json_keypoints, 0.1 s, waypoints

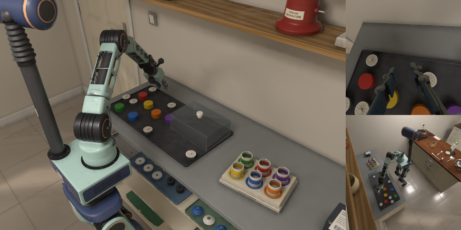R 651 373 938, 51 22 -83, 41 -91 0, 35. Base. Camera -310 -869 1865, 52 62 -59, 75 -66 -5
{"arm": {"points": [589.7, 346.2, 1038.0, 639.5, 398.4, 938.3, 662.0, 347.8, 938.4]}, "base": [0.0, 0.0, 0.000]}

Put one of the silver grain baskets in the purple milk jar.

{"arm": {"points": [620.2, 460.0, 1018.9, 662.1, 523.9, 922.7, 693.5, 481.9, 922.8]}, "base": [0.0, -0.1, 0.000]}
